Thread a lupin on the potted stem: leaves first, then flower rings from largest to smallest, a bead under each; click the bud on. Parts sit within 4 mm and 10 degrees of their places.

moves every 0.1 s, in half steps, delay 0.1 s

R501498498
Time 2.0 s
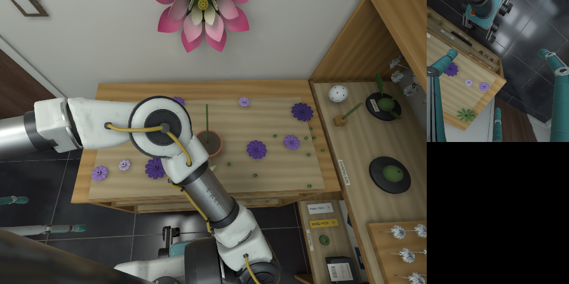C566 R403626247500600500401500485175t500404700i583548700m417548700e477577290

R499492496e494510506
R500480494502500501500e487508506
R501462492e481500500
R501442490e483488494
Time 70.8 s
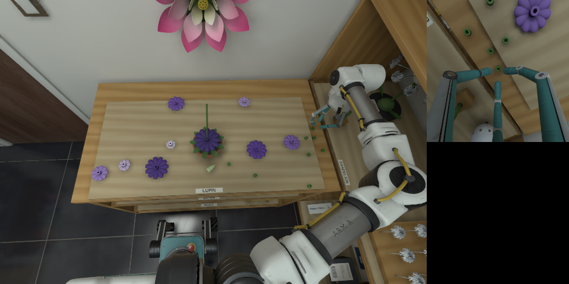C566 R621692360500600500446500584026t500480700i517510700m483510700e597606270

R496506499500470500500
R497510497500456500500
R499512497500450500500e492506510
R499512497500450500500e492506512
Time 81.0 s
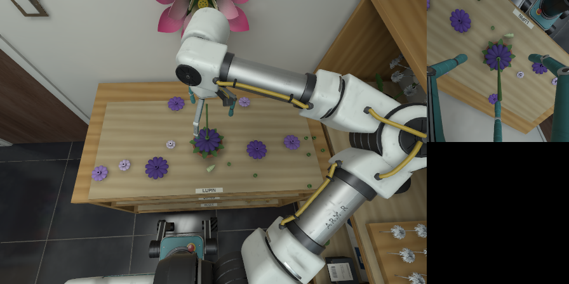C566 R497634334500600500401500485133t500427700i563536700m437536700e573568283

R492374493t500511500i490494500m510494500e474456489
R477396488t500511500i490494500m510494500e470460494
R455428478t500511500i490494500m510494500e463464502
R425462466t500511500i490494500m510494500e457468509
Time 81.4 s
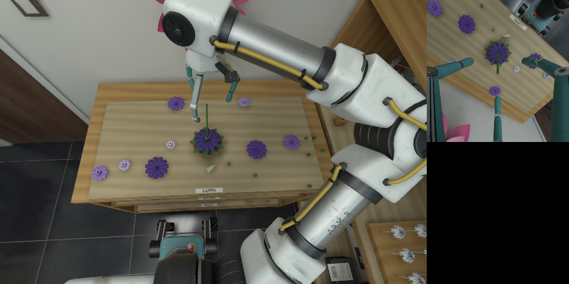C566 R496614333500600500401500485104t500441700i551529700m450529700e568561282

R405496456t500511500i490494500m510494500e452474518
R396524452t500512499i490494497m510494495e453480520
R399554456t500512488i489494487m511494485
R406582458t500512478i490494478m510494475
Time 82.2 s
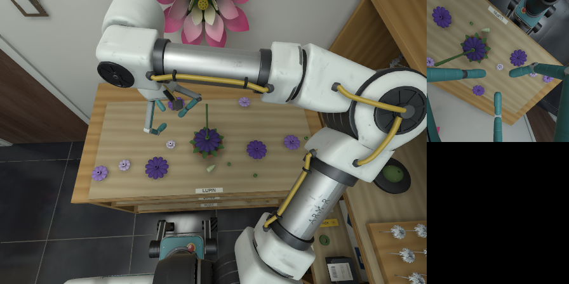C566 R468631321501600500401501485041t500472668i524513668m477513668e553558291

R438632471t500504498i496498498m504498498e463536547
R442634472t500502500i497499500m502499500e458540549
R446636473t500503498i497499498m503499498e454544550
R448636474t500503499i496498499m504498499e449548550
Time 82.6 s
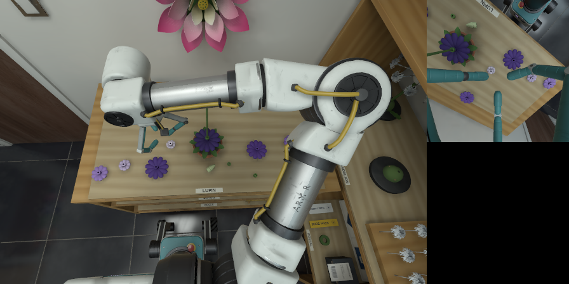C566 R458652317501600500401501485032t500477667i519511667m481511667e545564298

R449636475t500502500i498499500m502499500e447552550
R449636476t500501500i499499500m501499500e443558550
R453634476t500503499i496498499m503498499e440560547
R456628479t500500501i500499500m500500501
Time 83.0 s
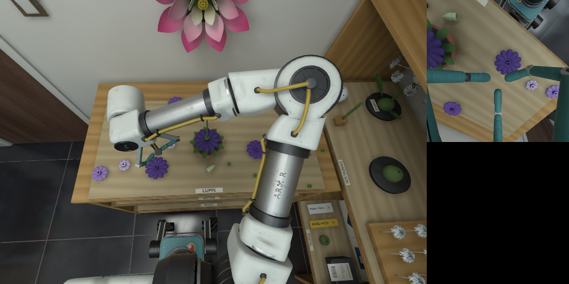C566 R451672313501600500401500485028t500479667i517510667m483510667e537570305

R462612481t500502499i497498499m503498499
R469590485t500500501i502501501m499501501
R479560489
R487532494m498501501
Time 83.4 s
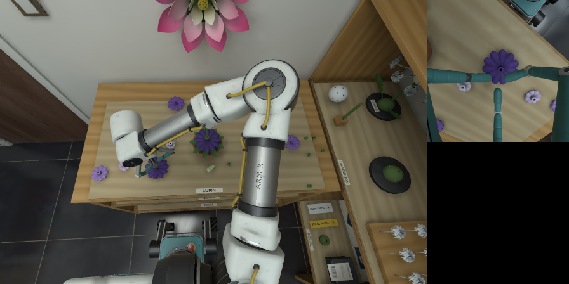C566 R445693310500600500401500485025t500480667i516509667m484509666e527581312

hold
hold
hold
hold
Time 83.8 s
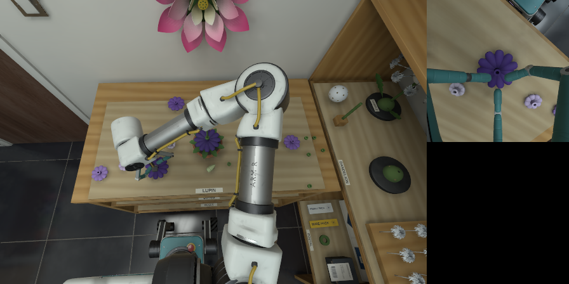C566 R444695310500600500401500485027t500480667i517510667m483510667e526582312

hold
hold
R500498500
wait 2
R501510498
R501524498
R501544498e490526509
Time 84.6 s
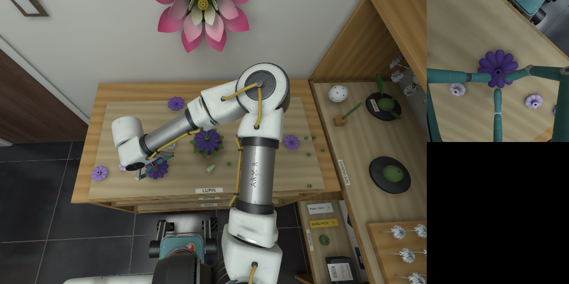C566 R444696310500600500401500485027t500480667i517510667m483510667e526583313

R501554498e488528511
R499554497e490532511
R499544497e492532510
R499528497e496524507
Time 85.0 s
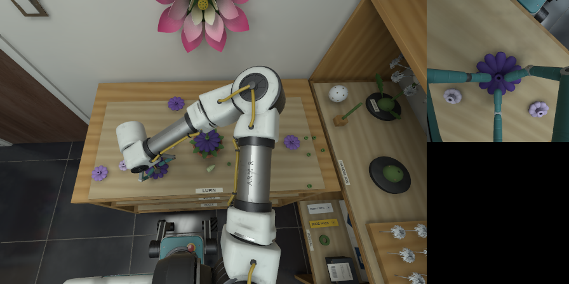C566 R444704310500600500401500485027t500480667i517510667m483510667e524587314

R499514497e497512503
hold
Rt500499501
hold
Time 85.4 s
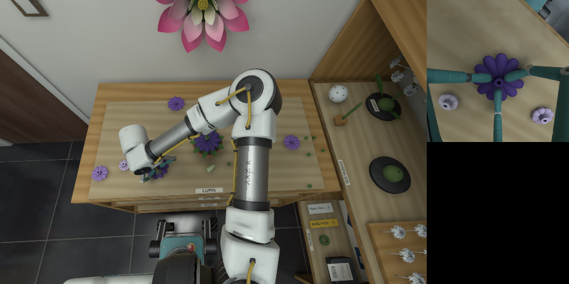C566 R444707310500600500401500485027t500481666i517510667m483510667e524588315

Rt500499502
Rt500503501i496498500m504498500
hold
Rt500504501
Rt500504501i496498500m504498500
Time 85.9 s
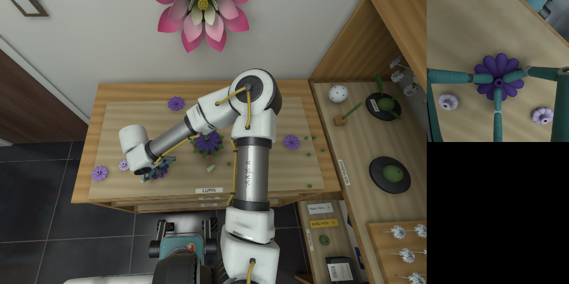C566 R444707310500600500401500485019t500484666i514508667m486508667e523588315

Ri496498500m504498500
Rt500504501i501500500
Rt500499500m504498500
Rt500501500i498499499m501499499
Rt500501499i495497498m502498499
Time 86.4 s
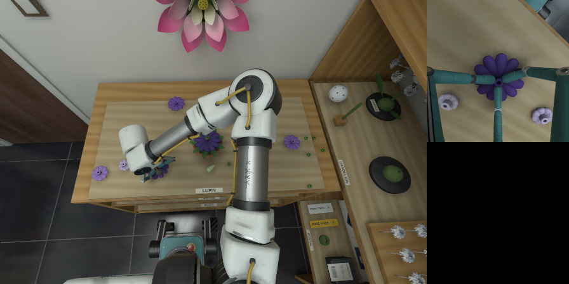C566 R444707310500600500401500485014t500488667i514508667m490506667e524588315

Rm501499499
R499492497
R499480497i497498499
R501456498
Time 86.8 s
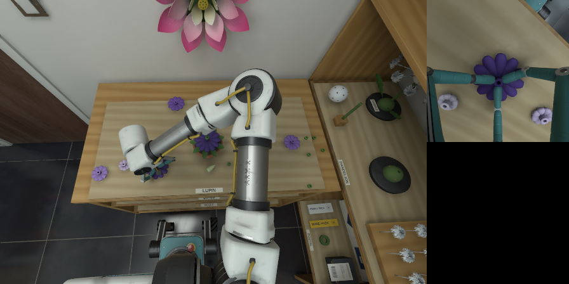C566 R444706310500600500401500485013t500488667i512507667m490506667e524588314

R503428499
R508402503
R513382504e538434468
R518368508e546430463
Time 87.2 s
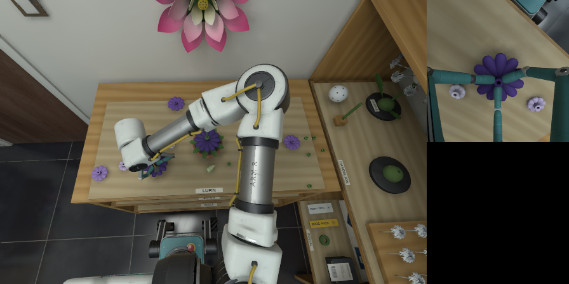C566 R445693311500600500401500485013t500488667i512507667m490506667e528580311

R523360508e548428457
R525358508e553436456
R527358509e551442456
R530360512e549448455
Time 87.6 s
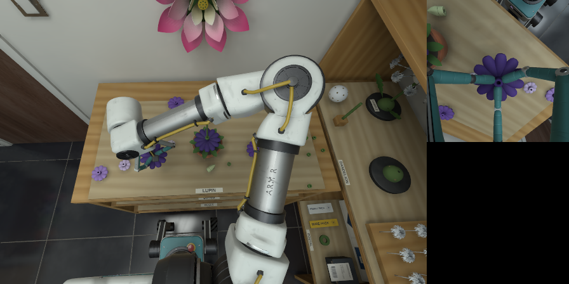C566 R450671313500600500401500485013t500488667i512507667m490506667e536569304

R532360513e547452455
R537364515e549458455
R547366518e551466456
R558372524e555472455
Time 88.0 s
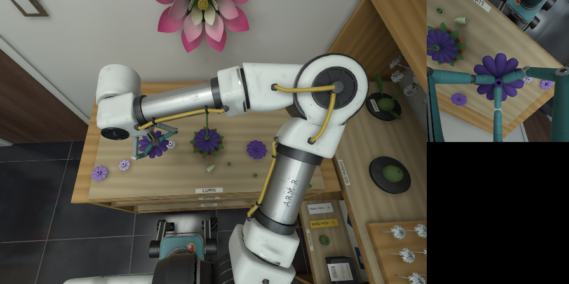C566 R456649315499600500401499485013t500488667i512507667m490506667e545561297

R571380528e559482456
R582392534e563490458
R593402538e566498459
R602414543e565506463
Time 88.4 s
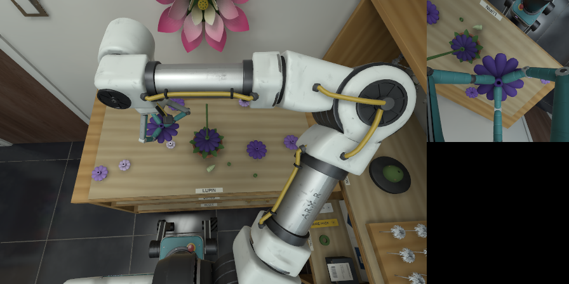C566 R466633320499600500401499485013t500488667i512507667m490506667e552559291

R609426547e566514465
R611440548e564518467
R609454545e558522471
R597466539e550522477
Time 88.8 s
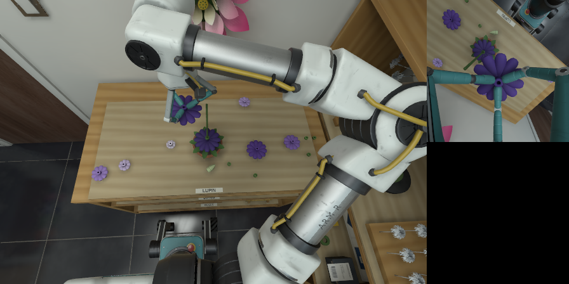C566 R486620329499600500401499485013t500488667i512507667m490506667e565561284

R578478532e539522484
R554486522e525514489
R528492511
hold
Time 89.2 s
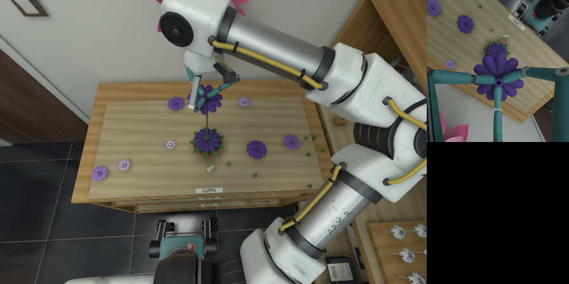C566 R497618334499600499401499485013t500488667i512507667m490506667e570563282

hold
hold
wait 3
Rm502500499
R497498497
